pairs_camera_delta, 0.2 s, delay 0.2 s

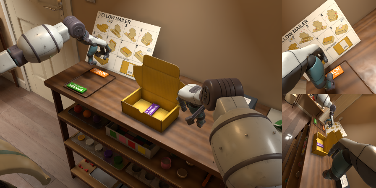R 177 70 907, 20 60 77, -46 -64 62, 62, tips 21 17 154, 30 99 155, 6 99 155. L -219 -171 1404, -2 81 59, -66 43 -61, 29, tips 24 -24 136, 25 -92 135, 8 -54 92. Base. Camera 1624, 1 -81 -59

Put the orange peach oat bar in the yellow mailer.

R: position x=+0 y=+0 z=+0 grip=+1 thumb thumb_x=+0 thumb_y=+0 thumb_z=+0 index index_x=+0 index_y=+0 index_z=+0 middle middle_x=+0 middle_y=+0 middle_z=+0 | L: position x=-6 y=-6 z=+10 rotation rx=+0.1 ry=-3.3 rz=-2.4 grip=+1 thumb thumb_x=+0 thumb_y=+0 thumb_z=-3 index index_x=+0 index_y=-1 index_z=+0 middle middle_x=+0 middle_y=+0 middle_z=+0 | base forward=+0 left=+0 turn_left=+0.0
